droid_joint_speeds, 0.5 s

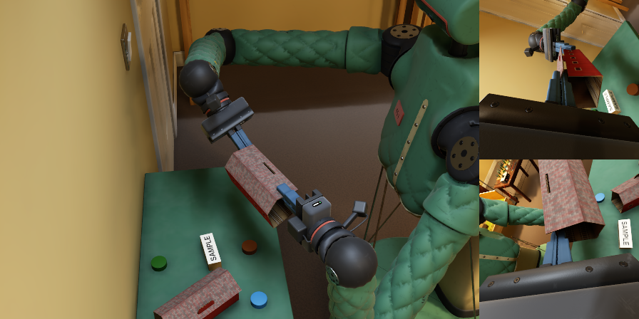R joints 84 26 -67 110 -54 70 -21, 579 148 216, -45 65 -61, 89 36 -27, 0. L joints 30 15 30 136 -79 95 -99, 539 303 247, 37 -93 0, -3 -1 -100, 0. Torso joints 455. Camera 719 1082 1008, -9 -76 -65, -99 15 -3

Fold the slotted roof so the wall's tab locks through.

[0.00, 0.00, 0.00, 0.00, 0.00, 0.00, 0.00, 1.00, -0.01, -0.03, 0.01, 0.01, -0.01, 0.02, -0.43, 1.00, 0.000]
